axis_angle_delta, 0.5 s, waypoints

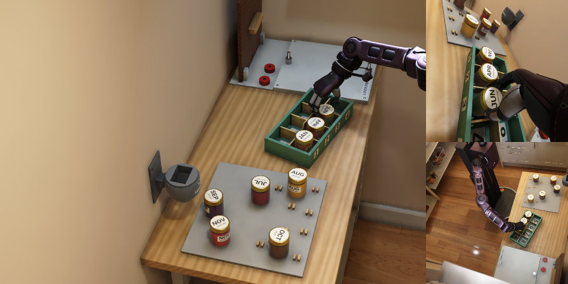R 531 -439 86, 0 0 -100, 65 76 0, 46, tips 13 10 105, 20 68 105, 5 69 105, -8 34 48, -18 34 43. Base. Camera 37 1151 1417, 37 -66 -66, -89 -45 -4

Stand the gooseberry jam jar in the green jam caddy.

position: 0.0 0.1 -0.3; gripper: 5.5; thumb: 0.0 -0.6 0.0; index: 0.0 0.6 0.0; middle: 0.0 0.6 0.0; ring: 0.0 -0.1 0.0; little: 0.0 0.0 0.0
base: 0.0 0.0 0.0
